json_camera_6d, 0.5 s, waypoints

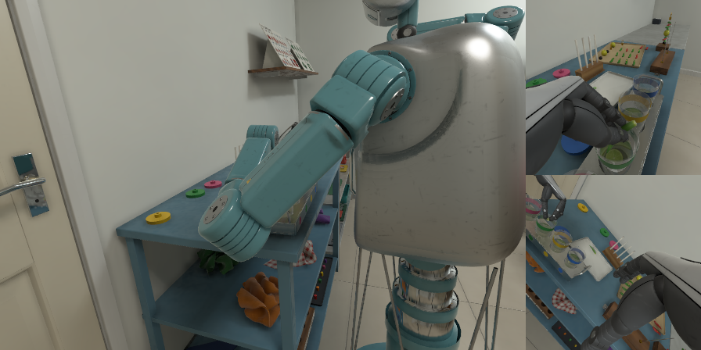R 368 -278 1025, 7 96 28, -98 2 19, 96, tips 15 -12 123, 21 106 124, 4 106 125. L 81 -4 871, 62 61 50, 47 22 -86, 4, tips 15 -34 126, 22 -53 127, 4 -53 127. Base. Camera 378, -7 -96 -28
{"right": {"position": [0.368, -0.278, 1.025], "rotation": [-0.173, 0.290, -0.941, -0.982, 0.018, 0.186], "gripper": 0.096, "thumb": [0.015, -0.012, 0.123], "index": [0.021, 0.106, 0.124], "middle": [0.004, 0.106, 0.125]}, "left": {"position": [0.081, -0.004, 0.871], "rotation": [0.627, -0.764, 0.151, 0.471, 0.217, -0.855], "gripper": 0.004, "thumb": [0.015, -0.034, 0.126], "index": [0.022, -0.053, 0.127], "middle": [0.004, -0.053, 0.127]}, "base": [0.000, 0.000, 0.000]}

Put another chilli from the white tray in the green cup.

{"right": {"position": [0.368, -0.278, 1.025], "rotation": [-0.173, 0.290, -0.941, -0.982, 0.018, 0.186], "gripper": 0.096, "thumb": [0.015, -0.012, 0.123], "index": [0.021, 0.106, 0.124], "middle": [0.004, 0.106, 0.125]}, "left": {"position": [0.073, -0.022, 0.880], "rotation": [0.638, -0.747, 0.186, 0.485, 0.202, -0.851], "gripper": 0.022, "thumb": [0.015, -0.028, 0.125], "index": [0.022, -0.065, 0.125], "middle": [0.004, -0.065, 0.125]}, "base": [0.000, 0.000, 0.000]}
